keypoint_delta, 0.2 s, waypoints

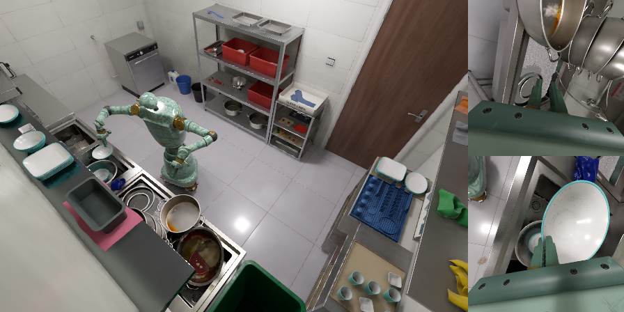R -1146 1512 1395, 4 92 -40, -2 -40 -92, 2. L -476 1489 1047, -40 64 -66, -32 -77 -55, 16. Base. Camera 2499, 1 76 65, 100 -1 0

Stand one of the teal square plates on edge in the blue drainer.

R500499500501499495501502504 L500500500 B480545531
